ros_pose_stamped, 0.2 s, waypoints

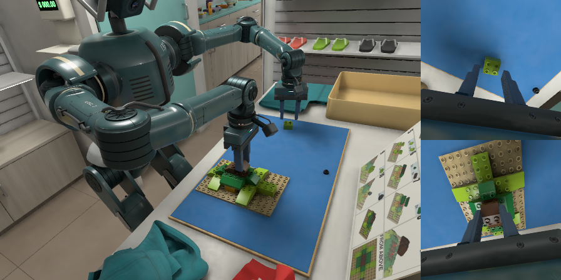R 410 -29 94, -1 0 -100, -1 -100 0, 30. L 430 335 62, 0 0 -100, -95 -30 0, 40. Base. Camera 667 -559 543, -47 70 -53, 86 51 -9
right_pose: {position: {x: 0.4101, y: -0.0288, z: 0.0936}, orientation: {x: 1.000, y: -0.007, z: -0.003, w: 0.002}}
right_gripper: {position: 0.0304}
left_pose: {position: {x: 0.4302, y: 0.3347, z: 0.0625}, orientation: {x: 0.806, y: -0.592, z: 0.002, w: 0.001}}
left_gripper: {position: 0.0404}
base: {forward: 0.0000, left: 0.0000, turn_left: 0.000}

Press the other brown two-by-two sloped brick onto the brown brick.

right_pose: {position: {x: 0.4093, y: -0.0282, z: 0.0856}, orientation: {x: 1.000, y: -0.007, z: -0.003, w: 0.002}}
right_gripper: {position: 0.0004}
left_pose: {position: {x: 0.4301, y: 0.3347, z: 0.0625}, orientation: {x: 0.806, y: -0.592, z: 0.002, w: 0.001}}
base: {forward: -0.0002, left: 0.0002, turn_left: 0.000}
